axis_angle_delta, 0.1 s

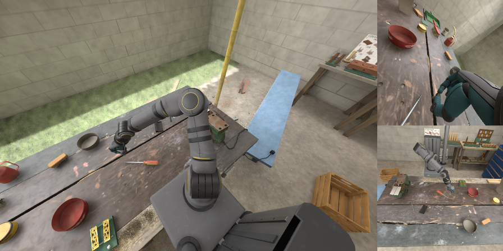R 460 205 941, -6 -1 -100, 67 74 -5, 2, tips 15 27 90, 16 47 91, 5 37 57. Base. Head -38 52. Camera -1 112 1559, 49 -39 -78, -62 -78 0

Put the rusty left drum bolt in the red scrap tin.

position: -2.7 4.5 -0.6; rotation: 0.19 -0.15 0.97 3.1; gripper: 0.0; thumb: 0.0 0.3 -0.1; index: 0.0 -0.2 -0.1; middle: 0.0 0.0 0.0
head: 0.1 0.0
